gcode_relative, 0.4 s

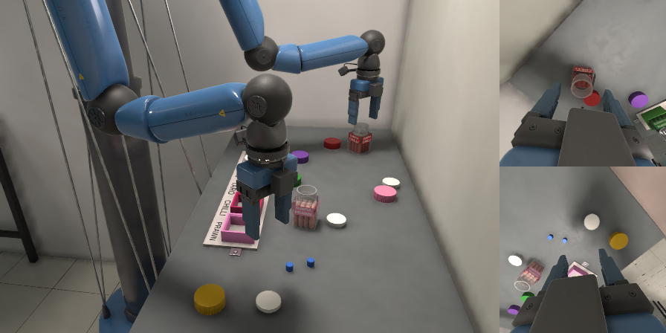R 459 -189 143, 0 0 -100, -34 -94 0, 60. L 439 486 117, 0 0 -100, -47 -88 0, 80. Base. Camera 725 -688 541, -46 76 -45, 86 50 -2

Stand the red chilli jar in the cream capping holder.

T2 G91 G1 X-3.8 Y2.6 Z-31.8 A0.0 B0.0 C1.7 S79.6
